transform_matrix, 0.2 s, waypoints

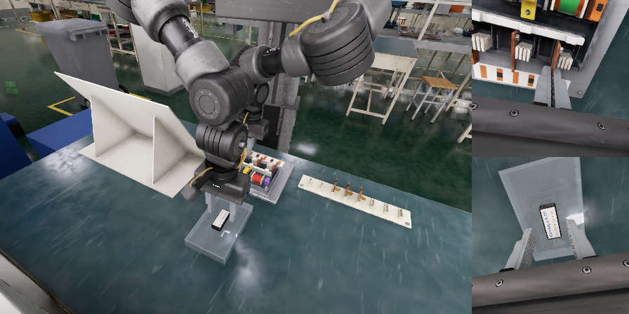R 515 -22 65, 0 0 -100, -15 -99 0, 46. L 242 -30 44, 0 0 -100, -20 -98 0, 2. Base. Camera 837 92 502, -75 -20 -62, -29 96 3
right matrix: 0.989 -0.151 0.004 0.515 -0.151 -0.989 -0.003 -0.022 0.004 0.003 -1.000 0.065; gripper: 0.046
left matrix: 0.980 -0.201 0.000 0.242 -0.201 -0.980 0.003 -0.030 -0.001 -0.003 -1.000 0.044; gripper: 0.002
base: 0.000 0.000 0.000

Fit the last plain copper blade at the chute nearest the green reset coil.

left matrix: 0.980 -0.201 0.001 0.242 -0.201 -0.980 0.002 -0.030 0.001 -0.002 -1.000 0.042; gripper: 0.000
